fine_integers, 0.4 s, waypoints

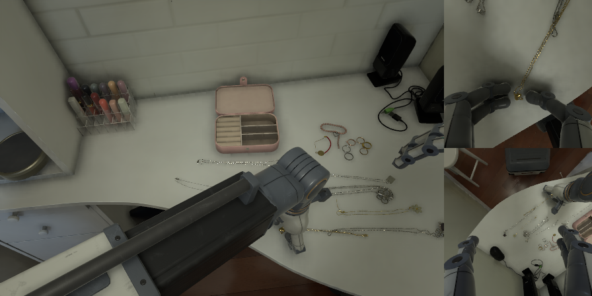R 658 -131 303, 0 0 -100, 0 100 0, 126, tips 0 -75 146, 12 74 147, -12 74 147. L 582 47 1, 1 0 -100, -54 -84 0, 21, tips 0 20 130, 12 -18 131, -12 -18 131. Camera 344 -22 653, 41 40 -82, 63 -77 -6
65776,-13088,30316,12,-31395,4,12610,0,-7487,14559,1152,7361,14675,-1151,7361,14675,58192,4652,121,30095,-8917,108,2101,0,1979,12957,1151,-1832,13055,-1152,-1832,13055

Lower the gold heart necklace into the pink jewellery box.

65778,-13088,30315,9,-31396,12,12610,0,-7487,14559,1152,7361,14675,-1152,7361,14675,58047,4695,-100,30097,-8913,112,2081,0,1973,12967,1151,-1861,13069,-1151,-1861,13069
